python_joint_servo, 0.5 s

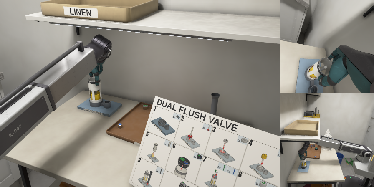R joints -24 101 245 29 -78 -55, 713 399 146, 2 -1 -100, 21 98 0, 34, tips 16 9 122, 14 80 122, 7 36 86, -8 31 78, -18 32 71. Torso joints 508. Base. Camera 119 -657 661, 57 69 -44, 76 -65 -1
arm.servo_j([-0.414, 1.764, 0.245, 0.512, -1.368, -0.953])
arm.gripper.move(0.034)
arm.move_thumb(0.016, 0.009, 0.122)
arm.move_index(0.014, 0.080, 0.122)
arm.move_middle(0.007, 0.036, 0.086)
arm.move_ring(-0.008, 0.031, 0.078)
arm.move_little(-0.018, 0.032, 0.071)
torso.move(0.508)
base.move(0.000, 0.000, 0.000)

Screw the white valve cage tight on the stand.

arm.servo_j([-0.425, 1.767, 0.232, 0.457, -1.305, -0.817])
arm.gripper.move(0.016)
arm.move_thumb(0.016, 0.023, 0.121)
arm.move_index(0.016, 0.063, 0.121)
arm.move_middle(0.007, 0.034, 0.082)
arm.move_ring(-0.008, 0.030, 0.074)
arm.move_little(-0.016, 0.031, 0.066)
